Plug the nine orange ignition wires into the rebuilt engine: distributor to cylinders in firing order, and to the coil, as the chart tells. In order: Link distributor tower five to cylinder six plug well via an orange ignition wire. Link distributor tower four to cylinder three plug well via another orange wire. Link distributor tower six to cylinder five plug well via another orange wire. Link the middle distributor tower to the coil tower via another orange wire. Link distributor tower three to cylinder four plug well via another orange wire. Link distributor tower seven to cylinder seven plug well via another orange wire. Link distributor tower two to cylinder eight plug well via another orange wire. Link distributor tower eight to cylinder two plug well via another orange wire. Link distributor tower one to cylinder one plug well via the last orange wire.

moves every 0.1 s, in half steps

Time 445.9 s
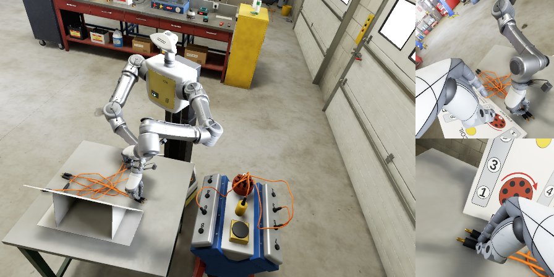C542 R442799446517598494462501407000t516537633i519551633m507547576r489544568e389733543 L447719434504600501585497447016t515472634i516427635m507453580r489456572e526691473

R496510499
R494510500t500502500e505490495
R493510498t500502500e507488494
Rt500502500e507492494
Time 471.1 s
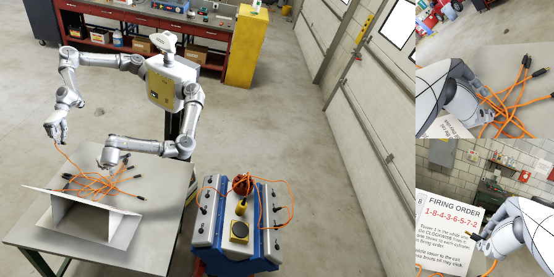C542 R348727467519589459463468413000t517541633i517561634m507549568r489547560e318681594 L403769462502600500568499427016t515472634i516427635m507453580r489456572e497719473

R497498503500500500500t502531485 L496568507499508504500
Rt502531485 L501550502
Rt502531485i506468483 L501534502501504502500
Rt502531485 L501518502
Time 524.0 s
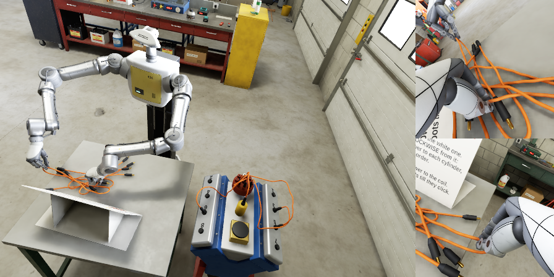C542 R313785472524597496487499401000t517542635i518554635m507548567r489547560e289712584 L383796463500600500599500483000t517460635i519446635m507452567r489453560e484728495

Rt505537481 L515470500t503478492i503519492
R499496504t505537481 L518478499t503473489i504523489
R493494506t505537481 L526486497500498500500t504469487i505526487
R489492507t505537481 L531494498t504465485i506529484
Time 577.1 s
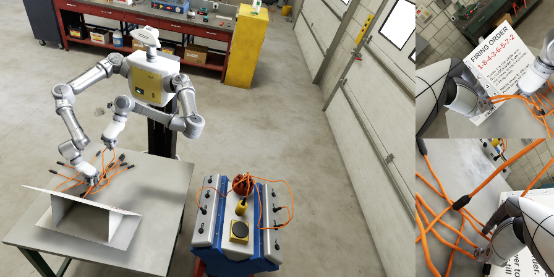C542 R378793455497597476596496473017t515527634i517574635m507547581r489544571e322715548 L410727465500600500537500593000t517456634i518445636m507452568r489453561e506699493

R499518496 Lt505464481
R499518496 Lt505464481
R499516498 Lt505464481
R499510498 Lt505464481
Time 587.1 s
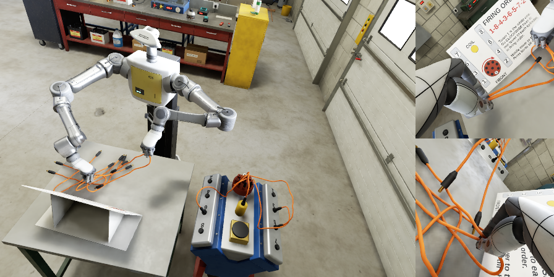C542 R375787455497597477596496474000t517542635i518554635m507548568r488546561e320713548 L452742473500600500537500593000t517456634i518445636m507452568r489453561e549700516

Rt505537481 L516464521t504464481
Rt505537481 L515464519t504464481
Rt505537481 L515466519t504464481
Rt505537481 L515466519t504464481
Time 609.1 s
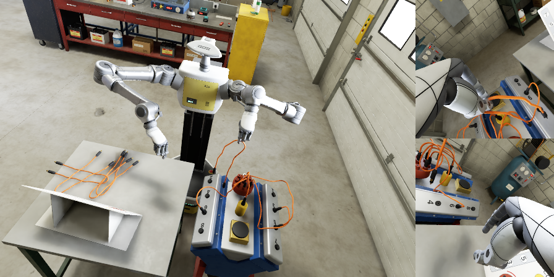C542 R468734470500600491570494429022t514524634i516578636m507547580r489543571e382673549 L563696470500600500516500599000t518456634i518445636m507452568r489453561e642685527

Lt504464481
Lt504464481 B500499500
Lt504464481 B498492500
Lt504464481 B495481500
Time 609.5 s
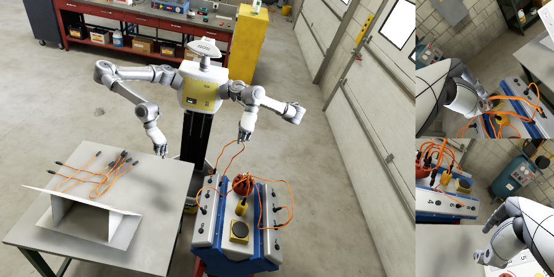C542 R467734471500600492570494429022t514524634i516578636m507547580r489543571e381673550 L563697471499600500516500599000t518456634i518445636m507452568r489453561e641685528

Lt504464481 B492469501
Lt504464481 B489458500
Lt504464481 B486449500
Lt504464481 B484442500
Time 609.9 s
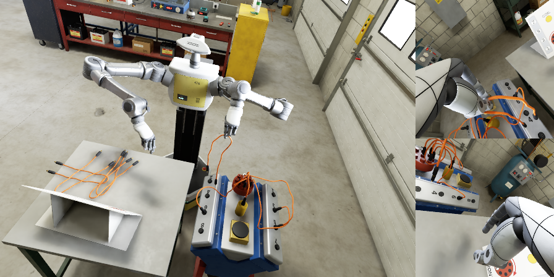C542 R448734478500600491570494429022t514524634i516578636m507547580r489543571e365673557 L544696479500600500516500599000t518456634i518445636m507452568r489453561e625685534

Lt504464481 B484438501
Lt504464481 B483435501
Lt504464481 B483435501
Lt504464481 B484438500
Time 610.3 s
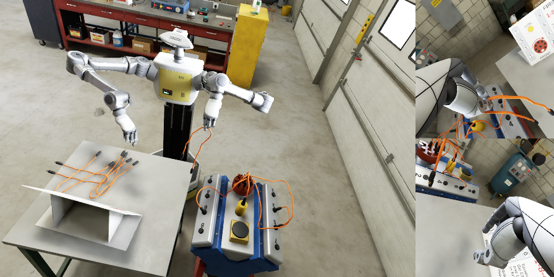C542 R424734489500600491570494429022t514524634i516578636m507547580r489543571e341673566 L519696489500600500516500599000t518456634i518445636m507452568r489453561e600685545

Lt504464481 B485443500
Lt504464481 B487450500
Lt504464481 B489459500
Lt504464481 B492470500
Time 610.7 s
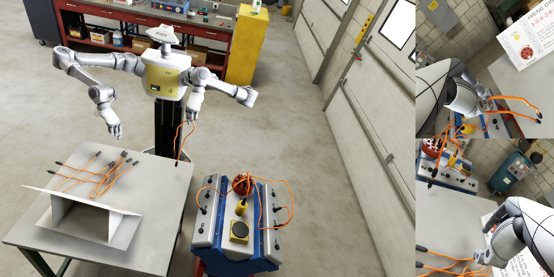C542 R404734497501600491570493429022t514524634i516578636m507547580r489543571e321673574 L499696497500600500516500599000t518456634i518445636m507452568r489453561e580685553

Lt504464481 B495483500
Lt504464481
Lt504464481
Lt504464481
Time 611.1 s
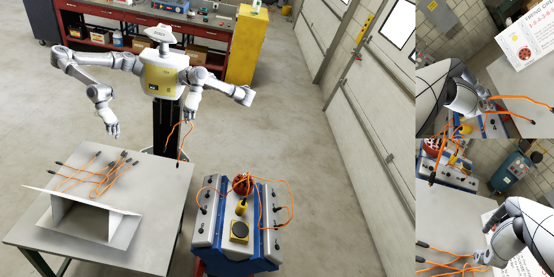C542 R403734497500600491570494429022t514524634i516578636m507547580r489543571e317673576 L498697497500600500515500599000t518456634i518445636m507452568r489453561e576685555

Lt504464481
Lt504464481
Lt504464481
Lt504464481
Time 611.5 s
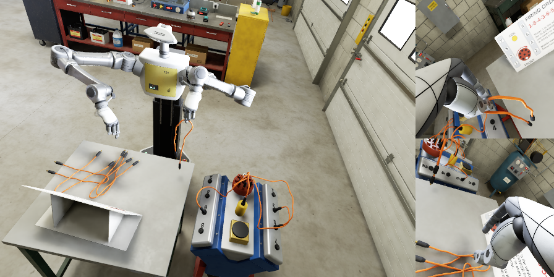C542 R402734498501600491570493429022t514524634i516578636m507547580r489543571e316673576 L497696498500600500516500599000t518456634i518445636m507452568r489453561e576685555

Lt504464481
Lt504464481
Lt504464481
Lt504464481
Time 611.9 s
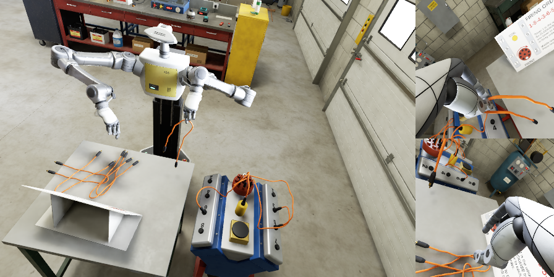C542 R402734497500600491570494429022t514524634i516578636m507547580r489543571e316673576 L498696498500600500516500599000t518456634i518445636m507452568r489453561e576685555

Lt504464481
Lt504464481
L499498502t504464481
L497498503502500499500t504464481
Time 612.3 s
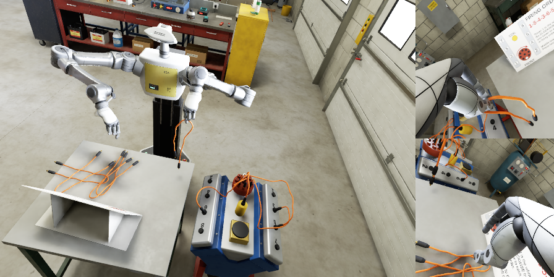C542 R402734497500600491570494429022t514524634i516578636m507547580r489543571e316673576 L497696498500600500516500599000t518456634i518445636m507452568r489453561e576685555

L493498506504502499500t504464481
L490500509506504500500t504464481
L484500510508504500500t504464481
L480500509510504499500t504464481
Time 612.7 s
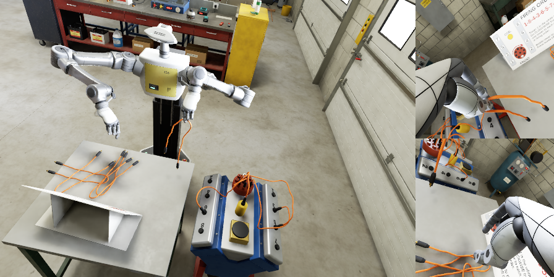C542 R402734497500600491570494429022t514524634i516578636m507547580r489543571e316673576 L495697499500600505518495598000t518456634i518445636m507452568r489453561e574685553

L476500510514506498500t504464481
L474502513516506498500t504464481
L471506516516506500500t504464481
L471510516518508499500t504464481e476496479
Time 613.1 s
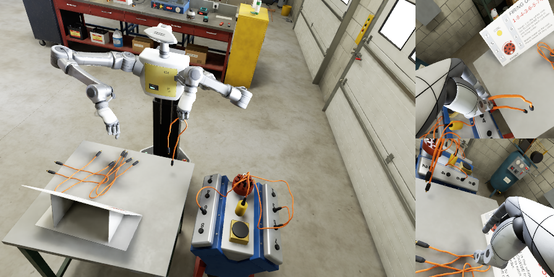C542 R402734497500600491570494429022t514524634i516578636m507547580r489543571e317673576 L490698502501599517522483596000t518456634i518445636m507452568r489453561e569684549

L471516514518508499500t504464481e480482487
L472520511516506500500t504464481e480486487
L473524509514506498500t504464481
L476528502512506499500t504464481
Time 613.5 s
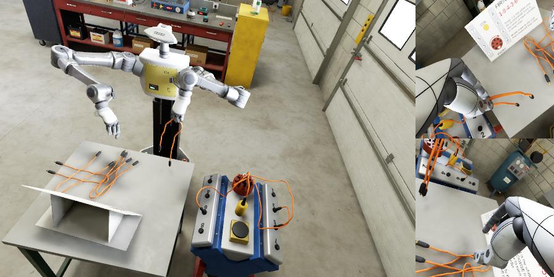C542 R402734498500600491570494429022t514524634i516578636m507547580r489543571e316673576 L484703504504596528527472592000t518456634i518445636m507452568r489453561e565682546

L479528491508504500500t504464481
L483530484504502501500t504464481
L488530476502502501500t504464481
L490530470499502502500t504464481
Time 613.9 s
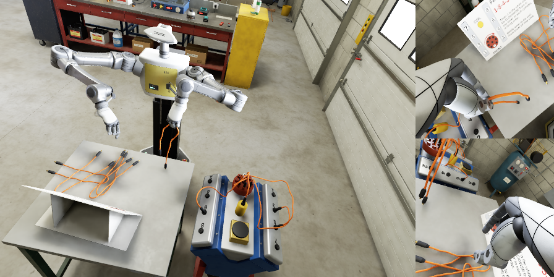C542 R402734497500600491570494429022t514524634i516578636m507547580r489543571e316673576 L481709499504595532529469591000t518456634i518445636m507452568r489453561e562686542

L490528461496500501500t504464481
L492530454494500500500t504464481
L491528449492500500500t504464481
L491526442490498503500t504464481
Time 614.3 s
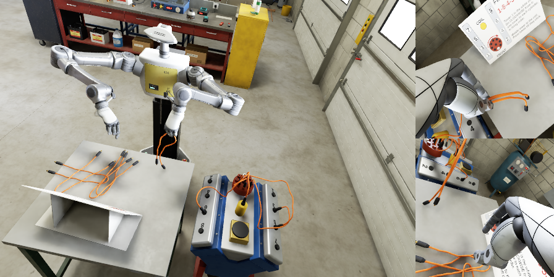C542 R402734497500600491570494429022t514524634i516578636m507547580r489543571e316673576 L479716488504596528529472592000t518456634i518445636m507452568r489453561e558690539

L491524440490498503500t504464481
L493524440490500501500t504464481
L491528440490500501500t504464481
L491532442490498501500t504464481
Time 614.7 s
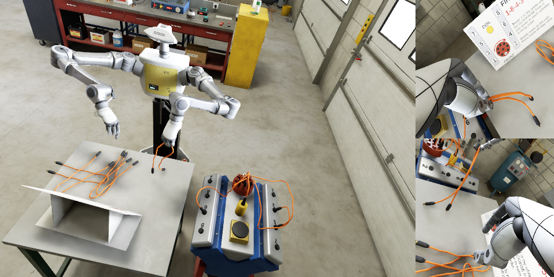C542 R402734497500600491570494429022t514524634i516578636m507547580r489543571e316673576 L477722475503597523528477593000t518456634i518445636m507452568r489453561e554694536

L492536444490498503500t504464481e471536483
L493540448490500503500t504464481
L493544450490500503500t504464481
L493546450490498501500t504464481
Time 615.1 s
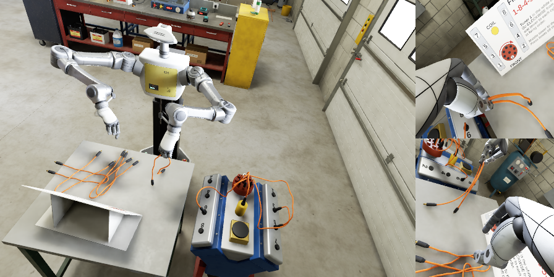C542 R402734497500600491570494429022t514524634i516578636m507547580r489543571e316673576 L476731463502598518528483594000t518456634i518445636m507452568r489453561e549701533

L494546452490498501500t504464481
L493550456490500503500t504464481
L494554460490500503500t504464481
L494556462490498501500t504464481
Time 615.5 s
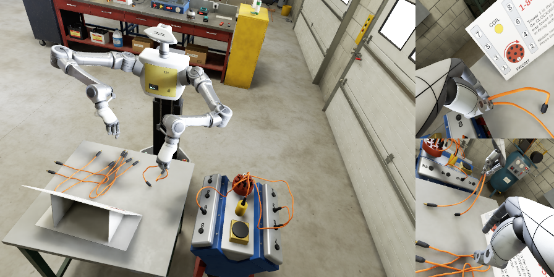C542 R402734497500600491570494429022t514524634i516578636m507547580r489543571e316673576 L474741453501599512527488595000t518456634i518445636m507452568r489453561e545707532

L495556464492498500500t504464481
L495560466492500502500t504464481
L496560468490500503500t504464481
L496562470490498501500t504464481
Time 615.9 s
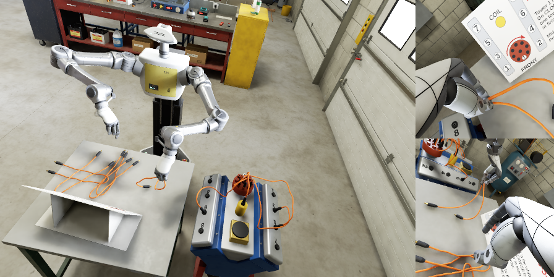C542 R402734497500600491570494429022t514524634i516578636m507547580r489543571e316673576 L473754445501600507527493596000t518455634i518445636m507452568r489453561e541714531

L495560474492498500500t504464481
L496562478492500502500t504464481
L497562480492500502500t504464481
L497560482t504464481e480530503
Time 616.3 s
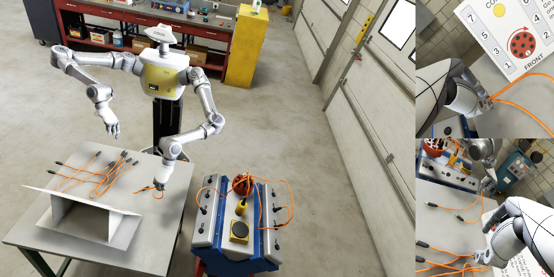C542 R402734497500600491570494429022t514524634i516578636m507547580r489543571e316673576 L473768440500600503527497596000t518455634i518445636m507452568r489453561e537722532

L498560484494500502500t504464481e477526498
L498558486t504464481
L499558490t504464481
L498556492496498501500t504464481
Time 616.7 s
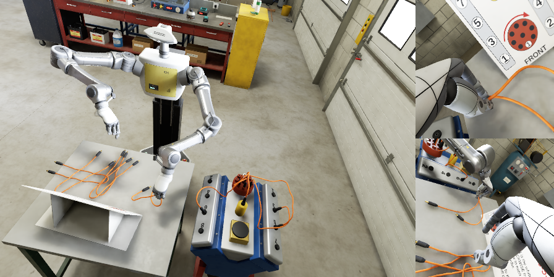C542 R402734497500600491570494429022t514524634i516578636m507547580r489543571e316673576 L472780437500600501527499596000t518455634i518445636m507452568r489453561e534727532

L498552494t504464481
L499548496t504464481
L501534498t504464481
Lt504464481
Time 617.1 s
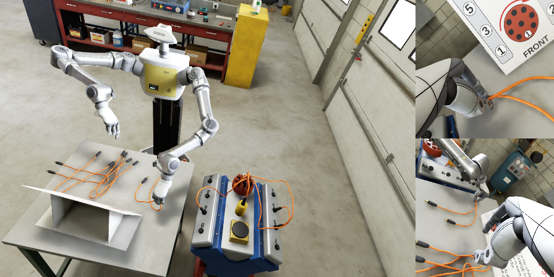C542 R402734497500600491570494429022t514524634i516578636m507547580r489543571e316673576 L472789435500600500526500597000t518455634i518445636m507452568r489453561e530732533

Lt504464481
L501496504t504464481
Lt504464481
Lt504464481
Lt504464481
L502498501t504464481
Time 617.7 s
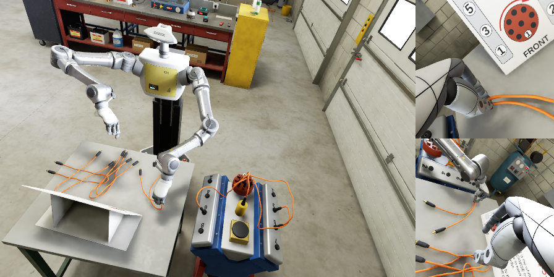C542 R402734497500600491570494429022t514524634i516578636m507547580r489543571e316673576 L472789435500600500526500597000t518455634i518445636m507452568r489453561e530733533

Lt504464481
Lt504464481
Lt504464481
Lt504464481
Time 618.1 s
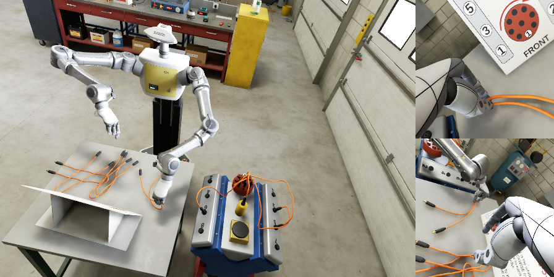C542 R402734497500600491570494429022t514524634i516578636m507547580r489543571e316673576 L472789435500600500526500597000t518455634i518445636m507452568r489453561e530733533

L501502504t504464481
L501516502t504464481
L500528500t504464481
L501532498t504464481
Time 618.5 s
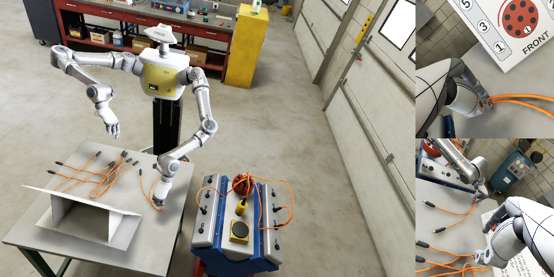C542 R402734498500600491570494429022t514524634i516578636m507547580r489543571e316673576 L472793435500600500526500597000t518455634i518445636m507452568r489453561e529734533

L502526499t504464481
L500520500t504464481
L500514500t504464481
L501510502t504464481
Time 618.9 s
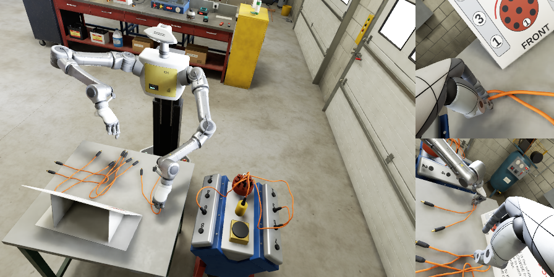C542 R402734497500600491570494429022t514524634i516578636m507547580r489543571e316673576 L472797434500600500526500597000t518455634i518445636m507452568r489453561e527736533

L501504502t504464481
L501500502t504464481
L501498502t504464481
Lt504464481
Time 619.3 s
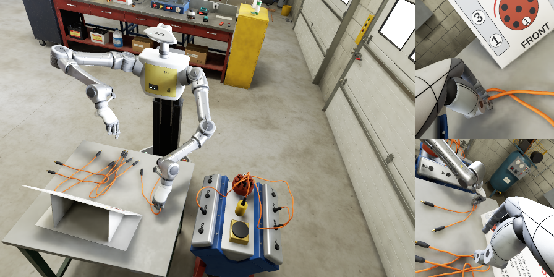C542 R402734497500600491570494429022t514524634i516578636m507547580r489543571e316673576 L472798434500600500526500597000t518455634i518445636m507452568r489453561e526737534

Lt504464481
Lt504464481
Lt504469484i506532482m500500501
Lt500489494i501510495m500501505r500502504
Lt498512499i499487499m500501509r500503508
Lt497520500i498478501m500499508r500501508
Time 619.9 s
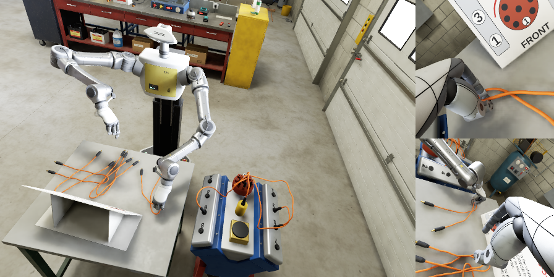C542 R402734497500600491570494429022t514524634i516578636m507547580r489543571e316673576 L472798434500600500526500597000t517459633i518441634m507453574r489456566e526737534

Lt496523501i498474500r500501506
Lt498514501i499485500m499500502r500501504
Lt499504501i499496500m499500502
Lt500499500
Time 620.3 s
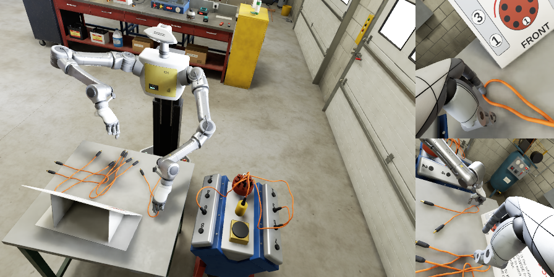C542 R402734497500600491570494429022t514524634i516578636m507547580r489543571e316673576 L472798434500600500526500597025t514477634i516420635m506452578r489457571e526737534

Li500502500m500500502
Li500502500m500501501
Lm500501501
Lm500501501
L501496502
L501494502
L500488500
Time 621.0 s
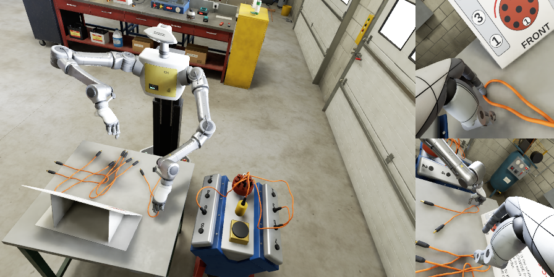C542 R402734497500600491570494429022t514524634i516578636m507547580r489543571e316673576 L472798434500600500526500597022t514476634i516422636m507453580r489457571e526737533

L499480496
L500472492
L499468490
L498460486
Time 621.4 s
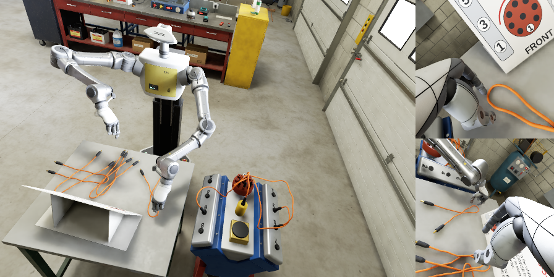C542 R402734497500600491570494429022t514524634i516578636m507547580r489543571e316673576 L472793432500600500526500597022t514476634i516422636m507453580r489457571e526734532

L497448482
L496434476e472454478
L496416470
L497408466499500498500
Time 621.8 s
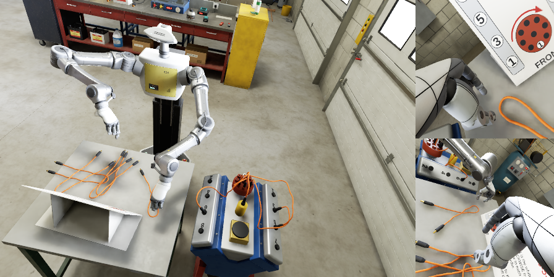C542 R402734497500600491570494429022t514524634i516578636m507547580r489543571e316673576 L471783427500600500526500597022t514476634i516422636m507453580r489457571e522725529

L495408466
L495422472
L497442482
L500466492
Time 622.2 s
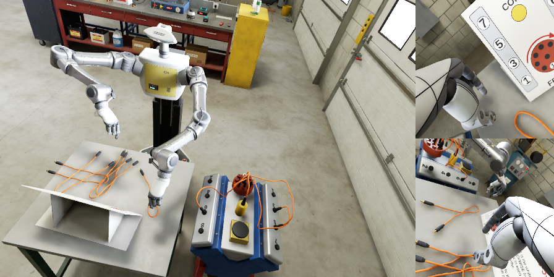C542 R402734497500600491570494429022t514524634i516578636m507547580r489543571e316673576 L470765420500600500526500597022t514476634i516422636m507453580r489457571e515715525

L501484498
hold
hold
hold
L502498506
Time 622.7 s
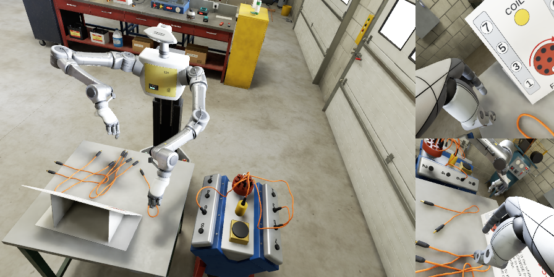C542 R402734497500600491570494429022t514524634i516578636m507547580r489543571e316673576 L470763419500600500526500597022t514476634i516422636m507453580r489457571e514714525

R501498502t500501500i500498500 L502496506500502500500t500499500i500503500
R492494500500496500500t501504500i500495500 L501486510501504502500t501496500i500505500
R481490499502490501500 L502470516501508502500i500505500
R466484495504482501500t500501500i500499500 L501446527503512503500t500498500i500504499
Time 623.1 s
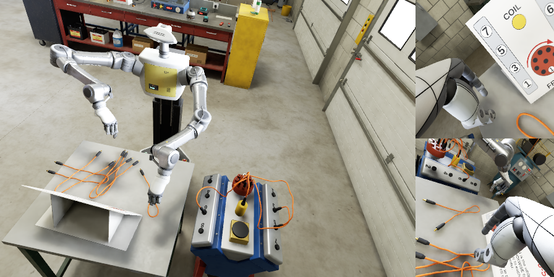C542 R399733497500600493574495432017t515527634i517574636m507547580r489543571e316672577 L470759420500600500530500595017t515472634i516426636m507453580r489457571e516713525

R452478490505476503500t501508499i501491498m500500499r500500499 L498426533503518503500t501488497i502514496m500500498r500499498
R441472486505472503500t500500501i500499500m500501500r500500501 L497414538505522505500t500499500i500501500m500499500r501500500e529458501
R437470487507470502500t500502500i500497500r500500501 L498410540505524505500t500495499i500506499m500500499r500500499e527452501
R434470486507468502500t500498501i499503501m500500501r500500501 L498408542505524505500t499505502i499493502m500500501r500500501
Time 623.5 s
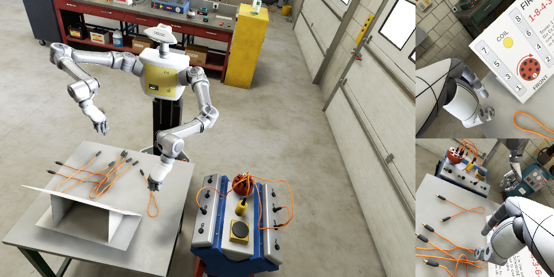C542 R387728494500600496586498449014t515529634i517571635m507547580r489543572e315671580 L469742428497600502544499590009t516468633i517432634m507453579r489457571e525706525

R434470486507466502500 L497410544505524505500i499496501m500500501
R436472486507466502500 L497420552505524505500
R436472486509468504500 L496432563506526507500
R439474487507470504500 L495452578506526507500
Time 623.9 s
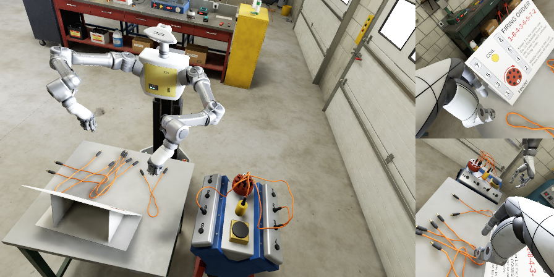C542 R373722490500600501596501470015t515529635i516572636m507547581r489543572e316674577 L468727439494600506559499581015t515471635i516428636m507453580r489456571e533700527

R446476489507472502500 L496466588507524504500
R459482492505478503500 L494476595507524504500
R474488494505486503500 L492480595508524506500e544502518
R487494499503494503500 L492484595506524507500
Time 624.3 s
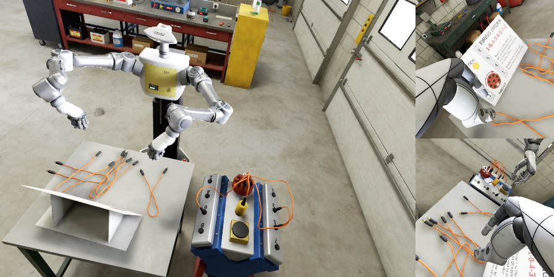C542 R365719488499600504599502484015t515529635i516572636m507547581r489543572e319675572 L466723458493599510572499569015t515471635i516428636m507453580r489456571e544700531

L492482595505524505500
L492484595507524504500
L492484589507522504500
R501498502 L495488567505518505500
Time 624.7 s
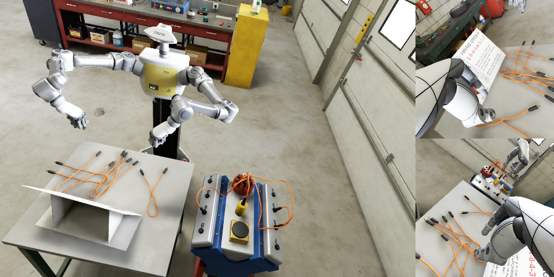C542 R365719489498600504599502484015t515529635i516572636m507547581r489543572e320675571 L464720476492599513582499557015t515471635i516428636m507453580r489456571e552701535

L497490544505512503500
L498494523504506501500
hold
hold
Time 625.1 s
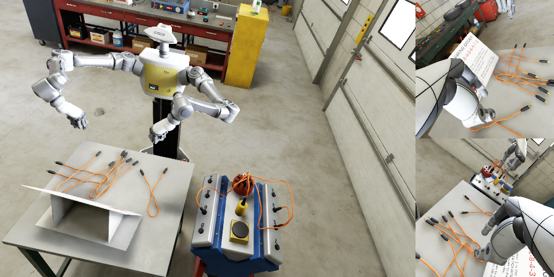C542 R365719488498600504599503484015t515529635i516572636m507547581r489543572e320675571 L463719480492598515584499554015t515471635i516428636m507453580r489456571e554701536

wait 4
R503498503
hold
hold
hold
B499496501
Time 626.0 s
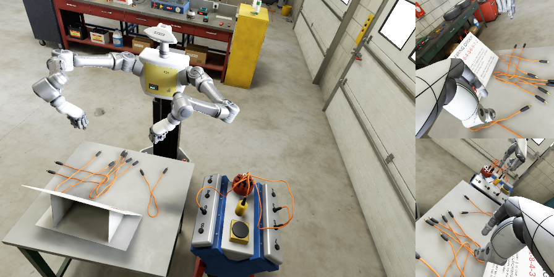C542 R365719488498600504599503484015t515529635i516572636m507547581r489543572e320675571 L463719480491598515584499554015t515471635i516428636m507453580r489456571e554701536

B496487502
B493479504
B493479504
hold
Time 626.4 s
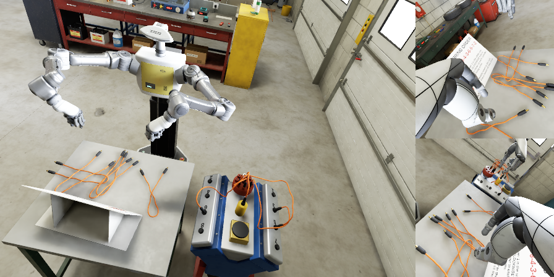C542 R359719492498600504599502485015t515529635i516572636m507547581r489543572e314675573 L457718484492598515584499555015t515471635i516428636m507453580r489456571e548701540

L502500501
hold
hold
hold
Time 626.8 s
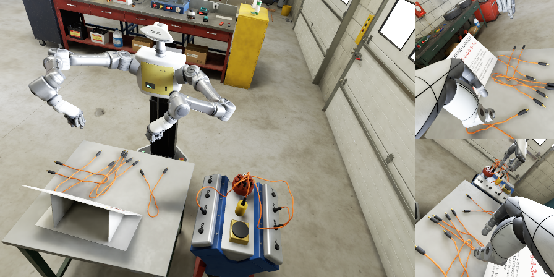C542 R361719490498600504599503485015t515529635i516572636m507547581r489543572e314675573 L459720483491598516584499555015t515471635i516428636m507453580r489456571e548701540

hold
hold
hold
hold
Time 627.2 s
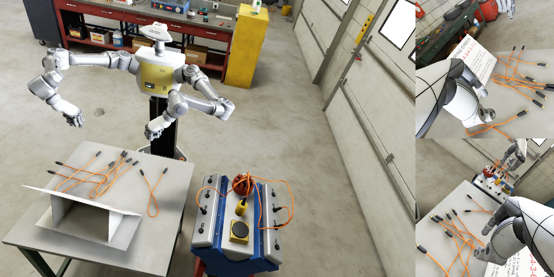C542 R359719491498600504599502485015t515529635i516572636m507547581r489543572e313675574 L457719484492598515584499555015t515471635i516428636m507453580r489456571e548701540

hold
L502502501
L499512502
L496528501
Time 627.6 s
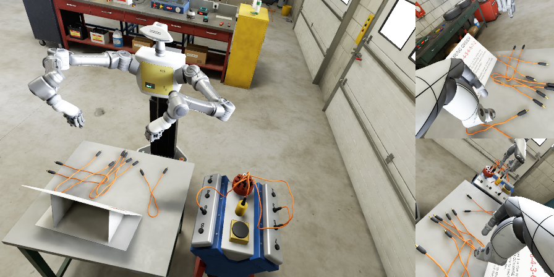C542 R360719491498600504599503485015t515529635i516572636m507547581r489543572e314675574 L457721484491598515584499555015t515471635i516428636m507453580r489456571e548702540

L493554498
L491576496
L490594494
L490598492
